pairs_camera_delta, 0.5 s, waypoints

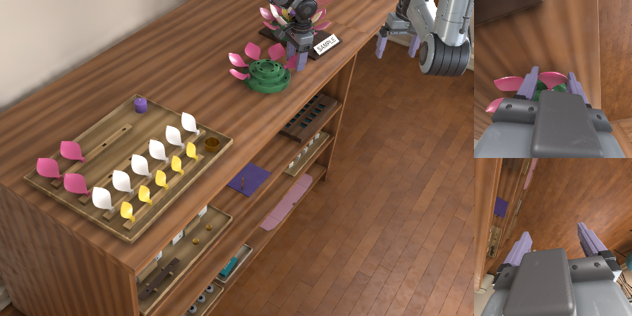R 480 -320 1688, -6 73 69, 99 -5 14, 94. L 194 -320 1854, -5 73 68, 42 64 -64, 56. Base. Camera 1071, 6 -73 -69

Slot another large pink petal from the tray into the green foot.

R: position x=+0 y=+0 z=+0 | L: grip=+11 | base forward=+0 left=+0 turn_left=+0.0
